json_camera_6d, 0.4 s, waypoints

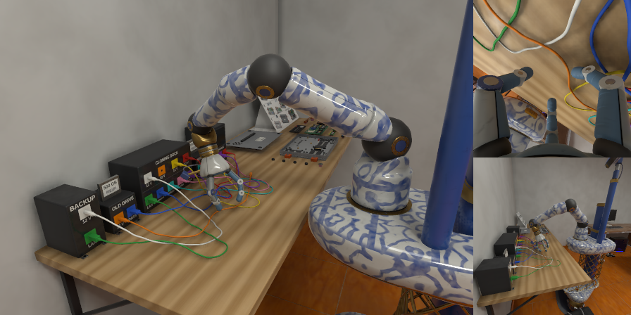R -36 137 957, 30 95 3, 36 -14 92, 69, tips 0 -42 145, 37 22 145, -37 21 145. Base. Camera 494, -4 -94 -34
{"arm": {"position": [-0.036, 0.137, 0.957], "rotation": [-0.885, 0.264, 0.383, 0.357, -0.140, 0.923], "gripper": 0.069, "thumb": [0.000, -0.042, 0.145], "index": [0.037, 0.022, 0.145], "middle": [-0.037, 0.021, 0.145]}, "base": [0.000, 0.000, 0.000]}

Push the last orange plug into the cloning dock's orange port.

{"arm": {"position": [-0.037, 0.145, 0.964], "rotation": [-0.886, 0.262, 0.382, 0.357, -0.140, 0.924], "gripper": 0.069, "thumb": [0.000, -0.042, 0.145], "index": [0.037, 0.022, 0.146], "middle": [-0.037, 0.021, 0.146]}, "base": [0.000, 0.000, 0.000]}
